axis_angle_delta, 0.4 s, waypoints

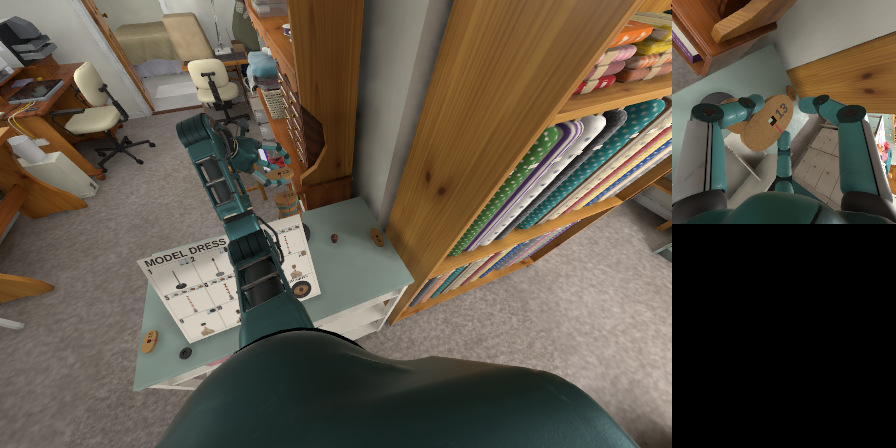R 656 -101 1118, 2 -74 -67, -87 -35 36, 50, tips 0 -35 152, 25 14 151, -31 18 153. Base. Head -24 52. Camera 98 -31 1543, 56 -25 -79, -41 -91 0

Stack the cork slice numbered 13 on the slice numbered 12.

position: 0.0 0.0 -2.9; rotation: -0.01 -0.46 0.89 0.1; gripper: 3.5; thumb: 0.0 0.4 -0.1; index: 0.0 0.0 0.0; middle: 0.5 -0.3 -0.1
base: 0.0 0.0 0.0
